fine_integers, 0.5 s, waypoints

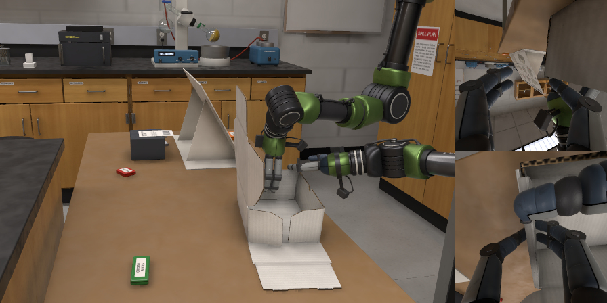R 452 -126 43, 6 -1 -100, 4 100 0, 5, tips 0 -9 143, 12 14 145, -12 13 145. L 359 -135 95, 48 -83 -29, 87 50 2, 60, tips 0 39 145, 12 -38 147, -12 -37 147. Base. Camera 692 947 464, -12 -95 -29, -99 11 3
45242,-12619,4325,599,30826,-92,538,0,-907,14330,1152,1367,14510,-1152,1315,14515,35938,-13470,9488,9785,16572,-6959,5970,0,3914,14532,1151,-3788,14697,-1151,-3744,14659,0,0,0

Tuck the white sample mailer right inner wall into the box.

45212,-12523,4188,589,30860,-15,5,0,105,13931,1152,763,14300,-1151,30,14001,35877,-13147,7286,9749,16817,-7160,5965,0,3933,14480,1152,-3673,14693,-1152,-3748,14656,-2,8,2
